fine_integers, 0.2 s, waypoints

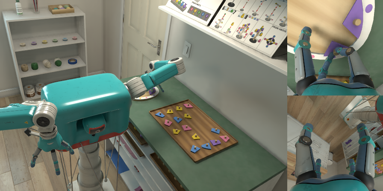R 341 -245 323, 0 0 -100, 0 100 0, 126, tips 0 -73 123, 72 0 123, 0 72 123, -72 0 123. L -275 597 45, -1 1 -100, -80 60 1, 6, tips 0 9 123, 76 0 122, 0 -10 123, -85 0 117. Base. Camera 1044 -318 1094, -69 44 -57, 48 87 9
34059,-24481,32272,42,-31407,-50,12610,0,-7257,12321,7240,0,12327,0,7240,12327,-7240,0,12327,-27538,59696,4548,13991,-28088,-132,588,0,946,12271,7564,0,12183,0,-983,12294,-8538,0,11727,0,0,0

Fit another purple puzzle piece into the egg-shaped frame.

34079,-24478,32266,43,-31400,-50,12610,0,-7253,12323,7235,0,12329,0,7235,12329,-7235,0,12329,-27450,59776,3953,13996,-28079,-141,0,0,-295,11572,7623,0,12145,0,747,11222,-8606,0,11703,3,12,-5
